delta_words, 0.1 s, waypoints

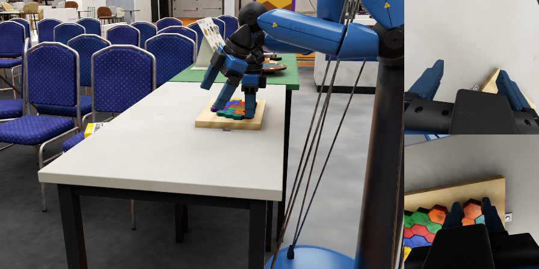R 145 338 1245, 0 100 0, -19 0 -98, 38. L 26 245 1082, -44 88 15, -32 -31 89, 94. Base. Camera 379, 0 31 95, 100 1 0

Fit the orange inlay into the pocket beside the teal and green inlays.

R left 1 up 37 away 1 tipaway 0 L right 0 B500500500
